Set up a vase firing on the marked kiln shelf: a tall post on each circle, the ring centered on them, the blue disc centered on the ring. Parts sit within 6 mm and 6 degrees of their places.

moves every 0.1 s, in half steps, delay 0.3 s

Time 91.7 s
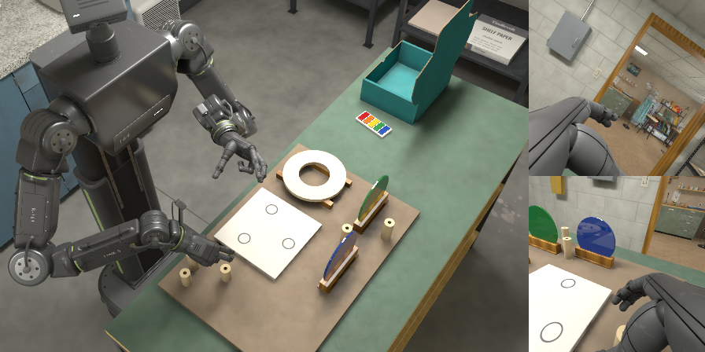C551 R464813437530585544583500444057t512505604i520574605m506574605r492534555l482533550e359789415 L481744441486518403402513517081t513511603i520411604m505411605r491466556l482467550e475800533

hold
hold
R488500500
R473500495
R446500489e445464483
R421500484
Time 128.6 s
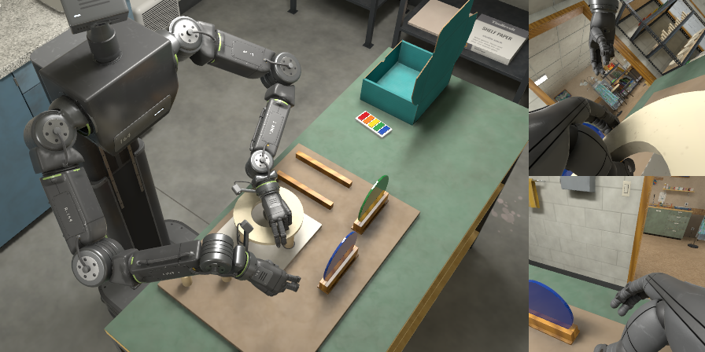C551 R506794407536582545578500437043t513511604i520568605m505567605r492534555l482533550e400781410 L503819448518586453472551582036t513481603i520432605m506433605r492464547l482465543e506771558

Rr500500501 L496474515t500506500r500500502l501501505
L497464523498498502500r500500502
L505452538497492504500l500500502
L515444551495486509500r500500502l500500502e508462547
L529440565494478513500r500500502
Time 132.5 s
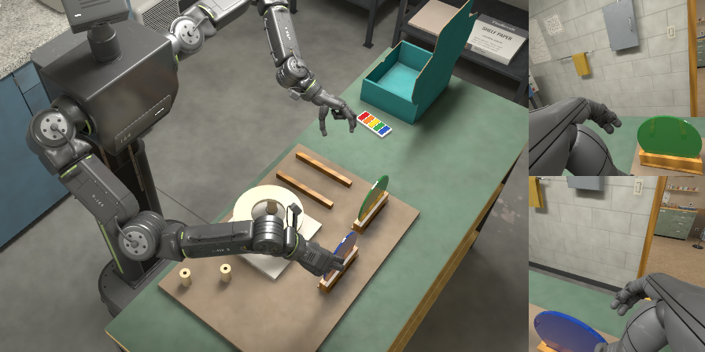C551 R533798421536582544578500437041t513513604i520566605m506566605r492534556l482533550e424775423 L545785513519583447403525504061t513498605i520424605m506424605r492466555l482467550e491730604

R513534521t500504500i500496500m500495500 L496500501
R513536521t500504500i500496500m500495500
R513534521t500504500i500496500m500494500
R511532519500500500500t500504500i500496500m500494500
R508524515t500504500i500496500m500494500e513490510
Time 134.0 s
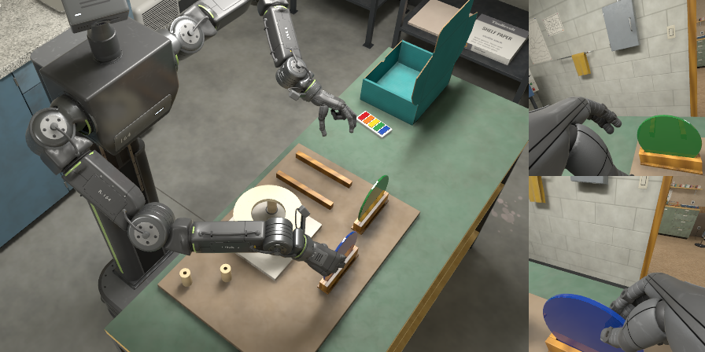C551 R538810427536582545578500437005t513528605i520547606m505545606r492534556l482533550e429774429 L545786513519583447403525504061t513498605i520424605m506424605r492466555l482467550e491730604

Rt504532484i497487493m499485491r500500497
Rt505534482i496485492m499483490
R496496501t505532482m499482489r500500498l501500498
R496488501r500500498
R496480501t504533482r500500498l501500498
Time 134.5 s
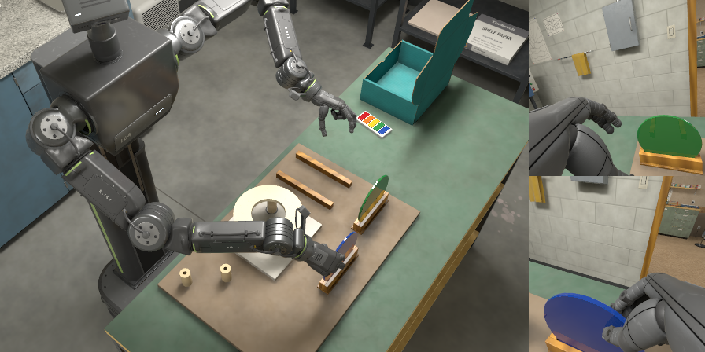C551 R539810427536582545578500437000t513531604i522544605m504544605r492534554l482533548e429774429 L545786513519583447403525504061t513498605i520424605m506424605r492466555l482467550e491730604

R496464499m498483490r500500498l500500498
R496452501502500500500
R494446501506502501500r500500498l500500498
R492446501512506502500
R490458499521510505500
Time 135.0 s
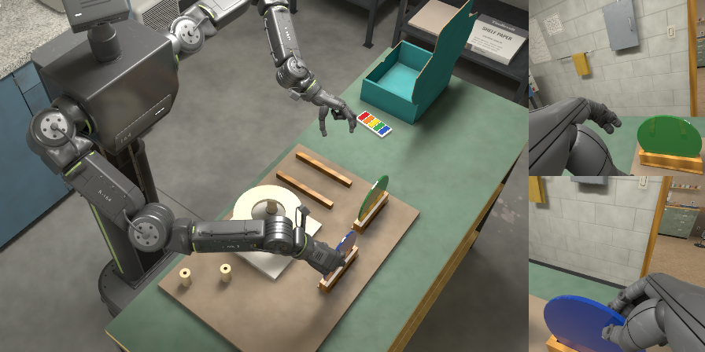C551 R539807427536582544578500437000t513531604i522543604m505543605r492533551l483533546e429774428 L545786513519583447403525504061t513498605i520424605m506424605r492466555l482467550e491730604

R486472500529514506500t505533481r500501498l500501499
R484486502536518509500
R484494502539520509500
R484496502539520509500
R482496502539520509500
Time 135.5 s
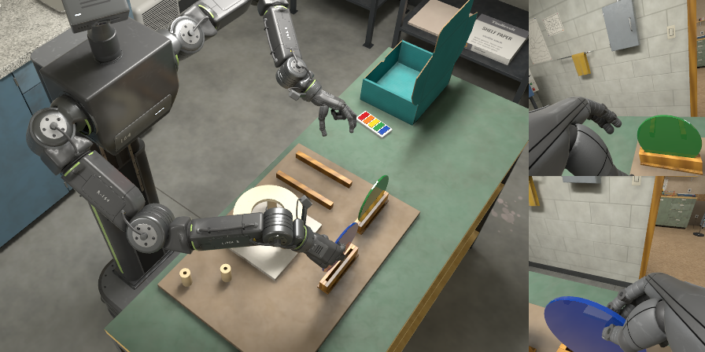C551 R537798428536577552573511433000t513531604i522543604m505544605r492534548l482533544e429773426 L545786513519583447403525504061t513498605i520424605m506424605r492466555l482467550e491730604

R482496502539520509500i494485492m498483489r499501499l500501499
R482498502540520511500
R482498502542520511500
R482498502540520511500
R482498502539520509500m498485491r500501500e491504493
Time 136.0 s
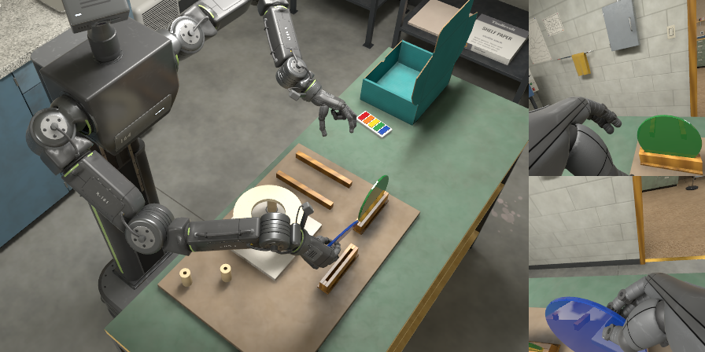C551 R535797429540562567561536430000t513531604i520544605m505543605r492535547l482534543e428775427 L545786513519583447403525504061t513498605i520424605m506424605r492466555l482467550e491730604

R480498503539520509500e488502483
R480498503539520509500e485500478
R480496503541520509500e485500480
R474498505540520511500e479506481
R467498508540520511500e469512478
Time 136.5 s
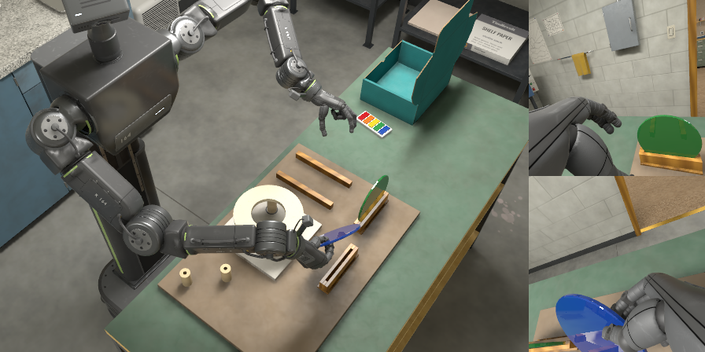C551 R532797430547545576547560436000t513531604i518544605m505543605r491536547l482535543e425776426 L545786513519583447403525504061t513498605i520424605m506424605r492466555l482467550e491730604

R449500515539520509500e450522470
R432500521541520509500e430528461
R411502528541518509500e412534461
R398504534542518511500e404544472
R392504536542518511500i498485492e399548487
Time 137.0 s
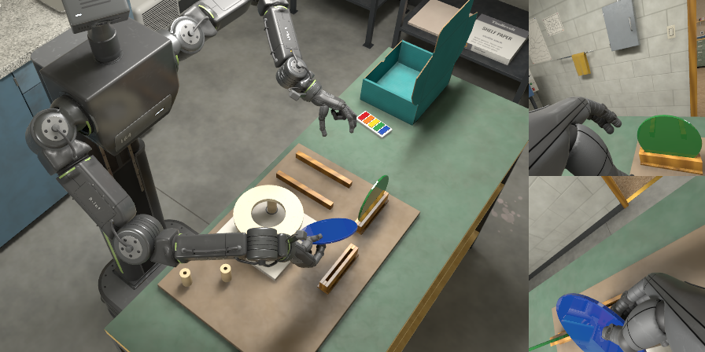C551 R526796432557526578532580450000t513531604i518544605m506543605r491536547l482535543e417780420 L545786513519583447403525504061t513498605i520424605m506424605r492466555l482467550e491730604

R390504539541518509500
R390508539539518509500
R390512537539518509500
R388520537538518509500
R388528535537518507500t503533481i496487493m498484490
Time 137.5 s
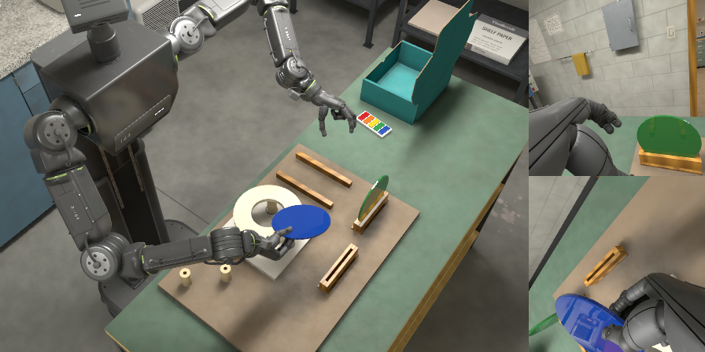C551 R505797438567508574520594472000t513531604i520544604m506543605r491536547l482535543e395790417 L545786513519583447403525504061t513498605i520424605m506424605r492466555l482467550e491730604

R393534532535516507500
R403540529531514506500
R422540522525510505500
R442538518519508504500
R467528510
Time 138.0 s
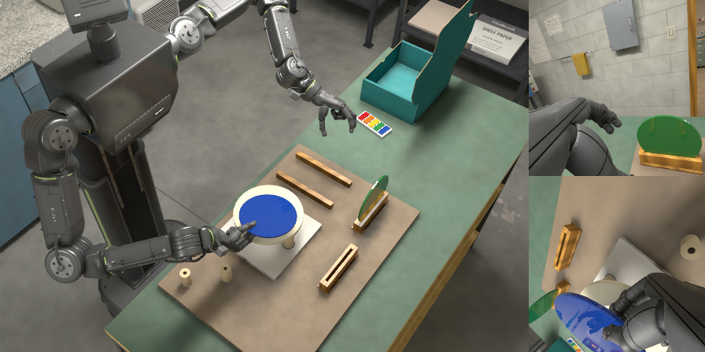C551 R483802445577494564510599496000t513531604i518544604m505543605r491536547l482535543e371797422 L545786513519583447403525504061t513498605i520424605m506424605r492466555l482467550e491730604

R482520504
R494510501
hold
hold
hold
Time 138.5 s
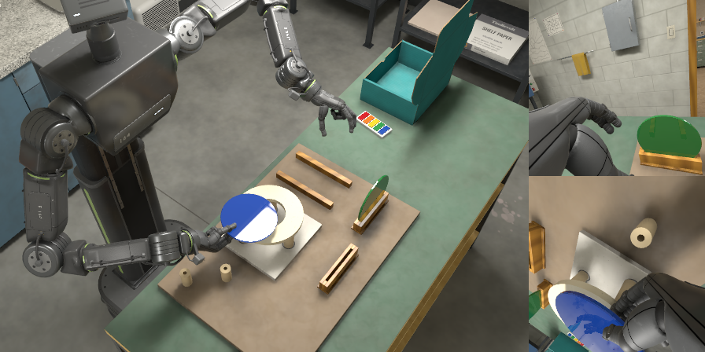C551 R474809448580490559508599506000t512531604i518544604m505544605r491536547l482535543e362797426 L545786513519583448403525504061t513498605i520424605m506424605r492466555l482467550e491730604

hold
hold
R498498502502500498500
hold
R498498502
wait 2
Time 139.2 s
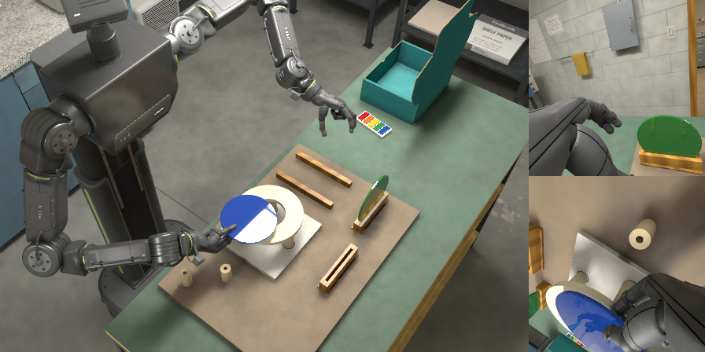C551 R474809448580490560508599506000t512531604i518544604m505544605r491536547l482535543e362798426 L545786513519583448403525504061t513498605i520424605m506424605r492466555l482467550e491730604

R498504500
R500508498
R500516498
R499520496
R498524498
R498520498
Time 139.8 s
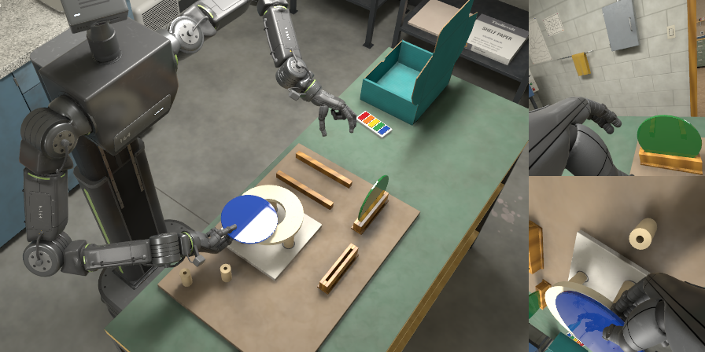C551 R474810448580489560509599506000t512531604i518544604m505543605r491536547l482535543e362798426 L545786513519583448403525504061t513498605i520424605m506424605r492466555l482467550e491730604

R498516500
R498510500t503533481i499487494m498483489
R498506500
hold
Ri494491496
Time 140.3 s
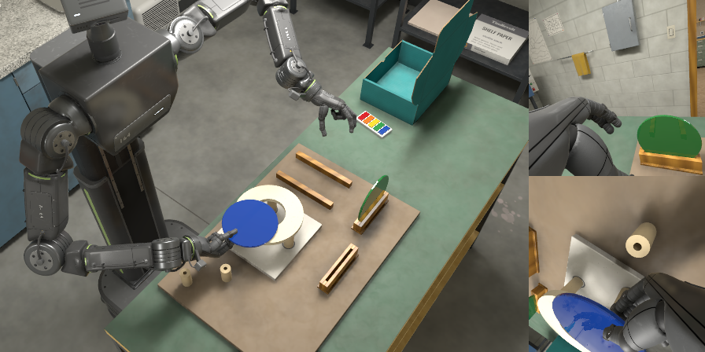C551 R474815448580489560509599506000t512531604i520544604m505544605r491536547l482535543e362798427 L545786513519583448403525504061t513498605i520424605m506424605r492466555l482467550e491730604

hold
Ri494489495
Rt502526487i497491496m498487492
R496500501t501509497i500497499m499495498
Rt501499500i502500500m501500500
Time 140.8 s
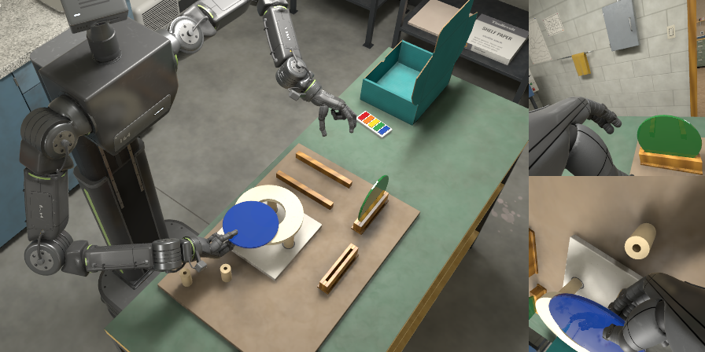C551 R474815448580489560509599507000t512531604i520544604m506544605r491536547l482535543e362799427 L545786513519583448403525504061t513498605i520424605m506424605r492466555l482467550e491730604

R498502500t501499500i501501500m501501500
Rt500499500i501502500m500502500
Rt500499500i501503500m500502500
R496500499t500496500i501506500m500507500r500499501l500500501
R489498493498500500500t500491499i500511500m500512499r500499504l501498502
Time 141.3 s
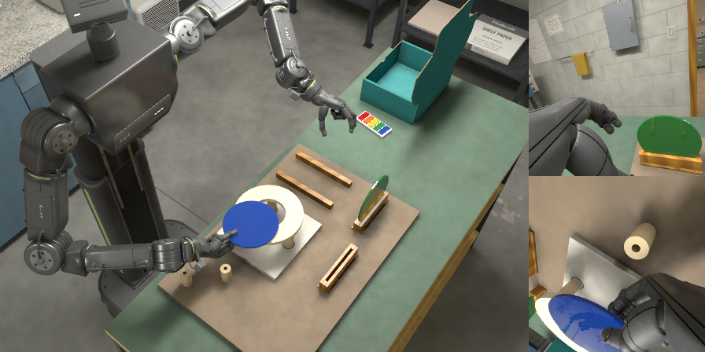C551 R474816448580489560509599507005t513528605i521546605m506545605r491536547l482535543e362799428 L545786513519583447403525504061t513498605i520424605m506424605r492466555l482467550e491730604

R480498488m499510500r500499503l500499503
R469496478492498499500t500496500i499506501r500499506
R458494471485494496500i499502501l500499505
R458492469475490493500
R464490474468488490500t500501500i499500500r500500502
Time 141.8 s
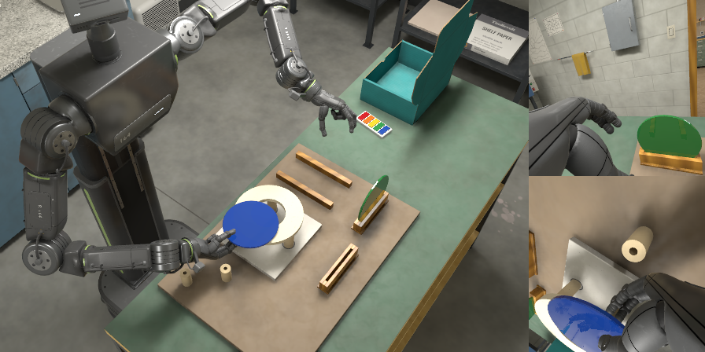C551 R472816446580490560509600505024t512520604i521557605m506557605r491534551l482534545e360798427 L545786513519583447403525504061t513498605i520424605m506424605r492466555l482467550e491730604

R478488483462486489500
R489488491458486489500 L498498500
R496488497456486488500
R496490497456486488500
R496488499456484488500
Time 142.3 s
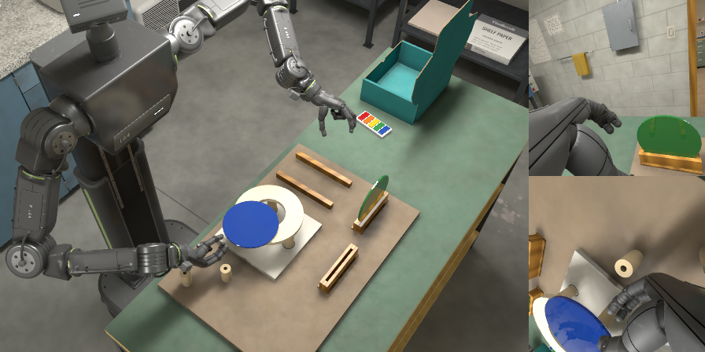C551 R466814441574500568515597483024t513521604i520557605m505558605r492534555l482532550e354793422 L545786513519583448403525504061t513498605i520424605m506424605r492466555l482467550e491730604

R496488499456484490500
R496488499456484490500
R498488498458486487500
R498488500458486487500
R498490502458486487500
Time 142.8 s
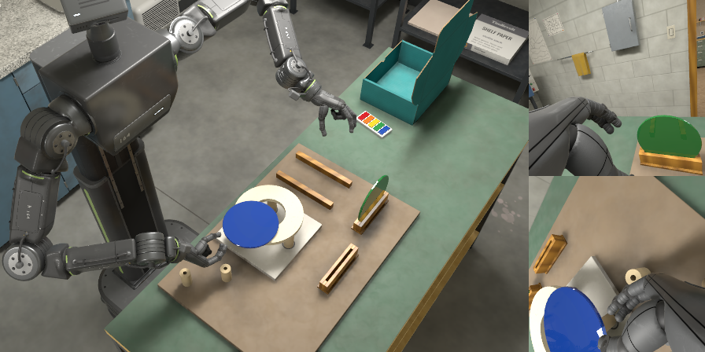C551 R465812441566517573527585455024t513521604i520557605m505558605r492534555l482532550e354791419 L545786513519583448403525504061t513498605i520424605m506424605r492466555l482467550e491730604

R498492502456484488500
R500494502456484488500
R501496504456484488500
R503496504458486489500e503498496
R503496506458486489500
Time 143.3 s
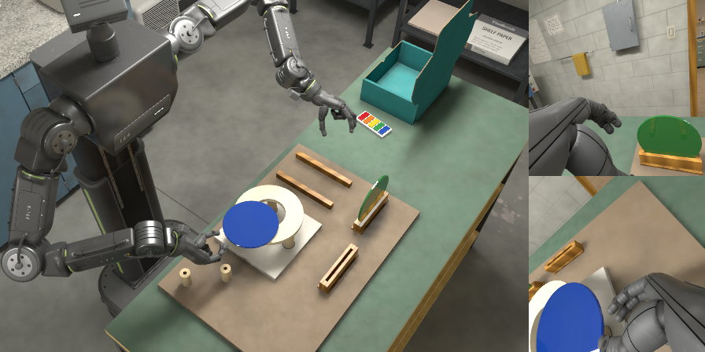C551 R465811441560535572540564435024t513521604i520557605m505558605r492534555l482532550e354790418 L545786513519583448403525504061t513498605i520424605m506424605r492466555l482467550e491730604

R501496506458486489500
R501496506456486488500
R501496506456484488500
R501498506456484488500
R501498506458484487500
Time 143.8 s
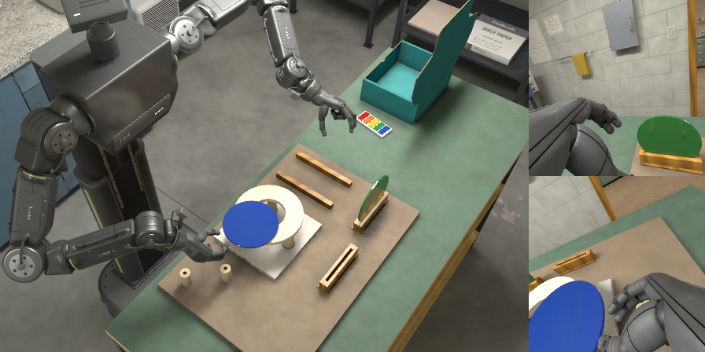C551 R466811442557552564552538423024t513521604i520557605m505558605r492534555l482532550e355790418 L545786513519583448403525504061t513498605i520424605m506424605r492466555l482467550e491730604

R501498504458486487500
R501498506458486487500
R503498506458486489500
R503498508460486489500
R510498513469488492500
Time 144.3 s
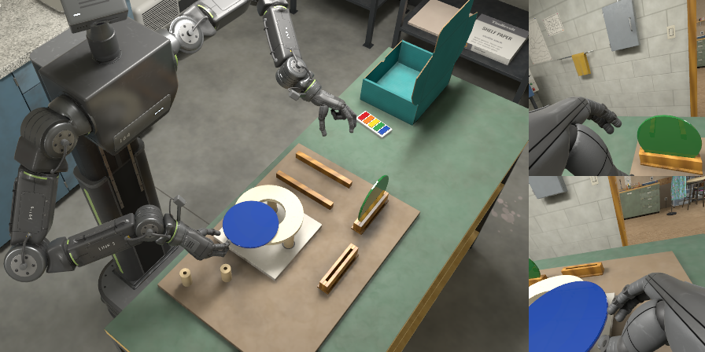C551 R466811442555565552563507423024t513521604i520557605m505558605r492534555l482532550e354791419 L545786513519583448403525504061t513498605i520424605m506424605r492466555l482467550e491730604

R516498518477492493500e521512507
R525498523
R531498524
R534500528
R536500528
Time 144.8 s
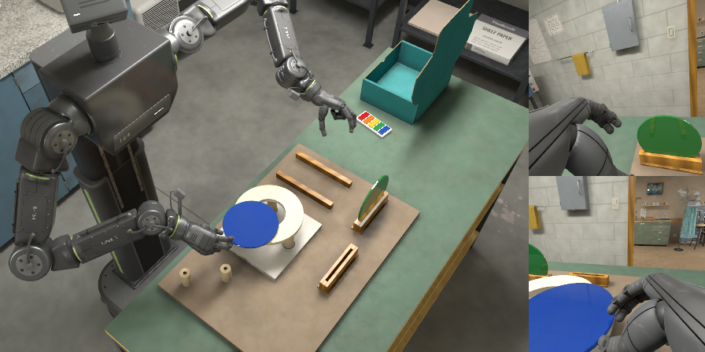C551 R469811445556572540569487429024t513521604i520557605m505557605r492534555l482532550e357793421 L545786513519583448403525504061t513498605i520424605m506424605r492466555l482467550e491730604

R534500528
R534500526
R529500524
R525500521
R518500514
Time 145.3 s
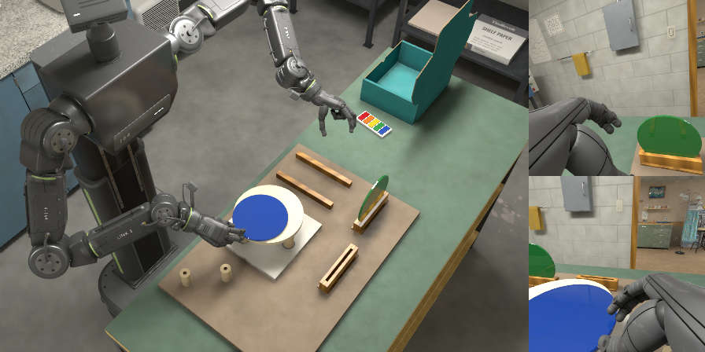C551 R477811451556572540569487429024t513521604i520557605m505557605r492534555l482532550e366798425 L545786513519583448403525504061t513498605i520424605m506424605r492466555l482467550e491730604

R509500509m500501500
hold
hold
hold
hold
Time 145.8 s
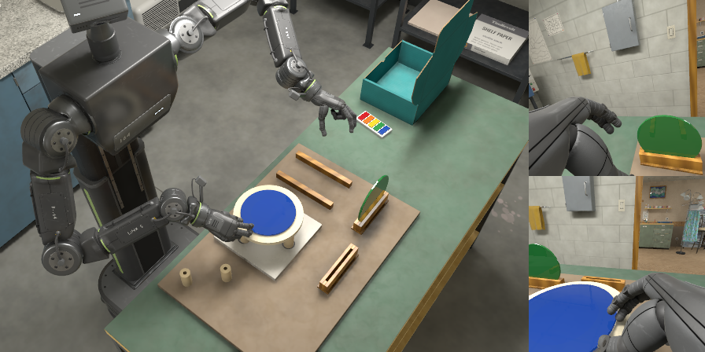C551 R481811454556573540569487429024t513521604i520557605m505558605r492534555l482532550e370800428 L545786513519583447403525504061t513498605i520424605m506424605r492466555l482467550e491730604

Rt500500501
R496496499t500494501i500506500m500506501
R494492497t500486500i500512500m500511500
R487482490t500482499i500516500m500515500
R479472481t500482500i500518500m500517500
R473464465t500488500m500512500e481476460
R469458450t500494500e475464447
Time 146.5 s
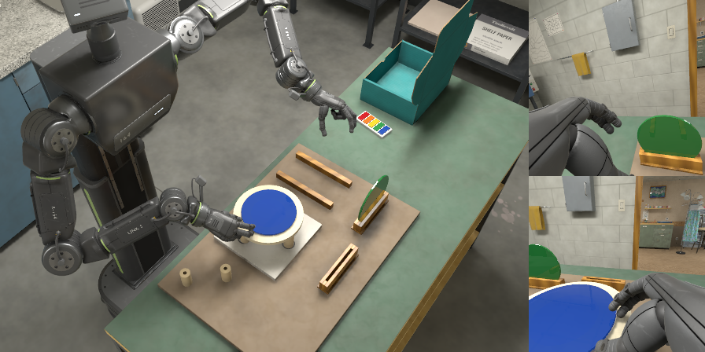C551 R480810453556572540569487429046t513509605i520568606m505568605r492534555l482532550e370799427 L545786513519583447403525504061t513498605i520424605m506424605r492466555l482467550e491730604

R466456428
R466456410
R466458398
R467460389
R468462393
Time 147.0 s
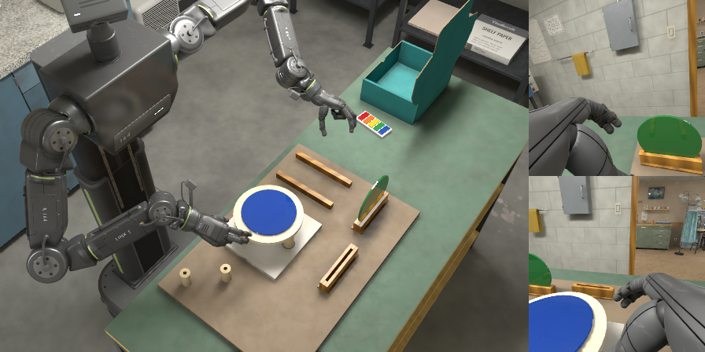C551 R475802441556572540569487429070t513498605i520581606m505580605r492534555l482532550e364792417 L545786513519583447403525504061t513498605i520424605m506424605r492466555l482467550e491730604

R471464403
R476472423
R483480446
R490488467
hold
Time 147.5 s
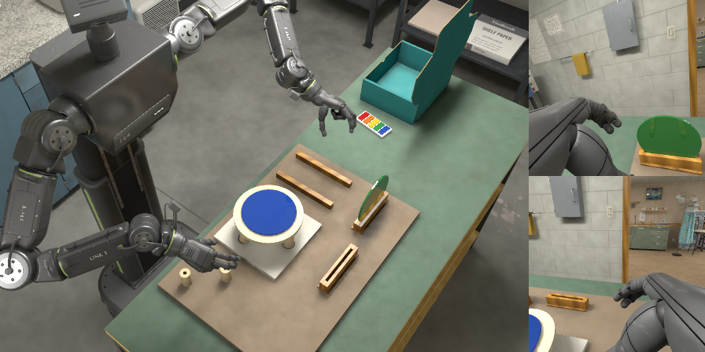C551 R469794420556572541569487429070t513498605i520581606m505580605r492534555l482532550e354777404 L545786513519583447403525504061t513498605i520424605m506424605r492466555l482467550e491730604

hold
hold
hold
hold
hold
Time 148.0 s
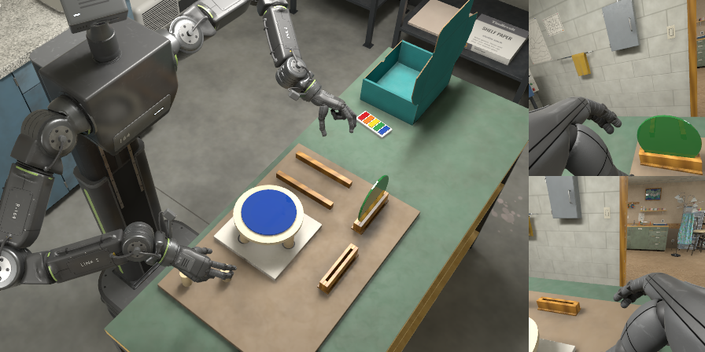C551 R468793416556572540569487429070t513498605i520581606m505580605r492534555l482532550e353773403 L545786513519583448403525504061t513498605i520424605m506424605r492466555l482467550e491730604

R498500502
hold
hold
hold
hold
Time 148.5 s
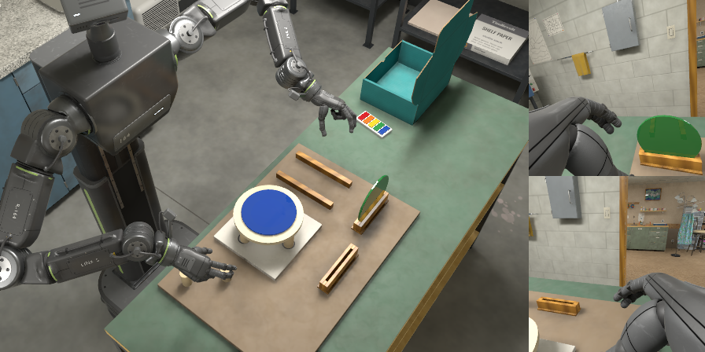C551 R468793416556572540569487429070t513498605i520581606m505580605r492534555l482532550e353774403 L545786513519583448403525504061t513498605i520424605m506424605r492466555l482467550e491730604

done
